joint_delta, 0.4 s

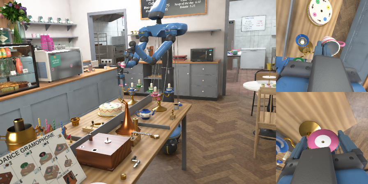R joints -16 41 55 1 -96 23, 641 -57 210, -1 1 -100, -13 -99 -1, 93. L joints -10 45 90 0 -108 40, 704 106 458, 44 -8 -89, 44 -85 29, 6. Torso joints 785. Base. Camera 2258 1885 709, -68 -70 -23, -71 70 -5

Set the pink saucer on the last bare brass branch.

R499500467500533501495 L500500501501500500498 B500500500
